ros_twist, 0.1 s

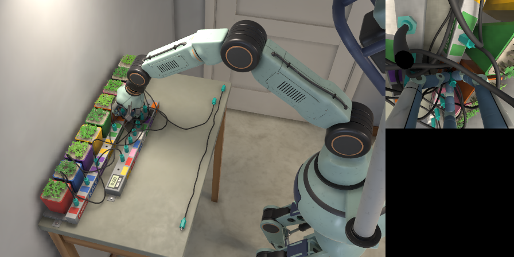R 684 -93 898, 40 -10 -91, 88 -24 41, 6, tips 0 -8 141, 10 7 144, -11 7 143. Base. Camera 214 810 1909, 16 -65 -74, -97 -23 0

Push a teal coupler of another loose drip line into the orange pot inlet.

twist: {linear: {x: 0.001, y: -0.001, z: 0.006}, angular: {x: 0.00, y: 0.00, z: 0.00}}
gripper: {position: 0.000}
thumb: {thumb_x: 0.000, thumb_y: -0.160, thumb_z: 0.090}
index: {index_x: 0.185, index_y: 0.105, index_z: 0.155}
middle: {middle_x: -0.180, middle_y: 0.100, middle_z: 0.150}
cmd_vel: {linear: {x: 0.000, y: 0.000}, angular: {z: 0.00}}
